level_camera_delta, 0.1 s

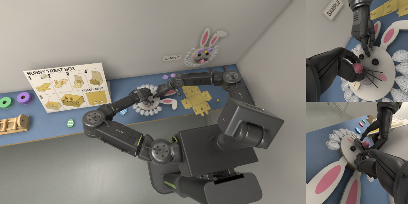R 122 996 494, -4 100 -1, -99 -4 -15, 0, tips 28 66 79, 24 92 102, 5 34 54, -9 31 49, -19 31 46. L 20 964 461, -1 100 -4, -37 -4 -93, 32, tips 13 -17 105, 20 -61 105, 5 -62 105, -8 -34 55, -18 -33 50. Base. Camera 1019, 6 91 41, 100 -7 0

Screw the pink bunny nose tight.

R502507501501500496500t500500500i498487503m500500501r500500500l500500500 L499497506504425501501t500500500i500500500m500500500r500500500l500500500 B500500500
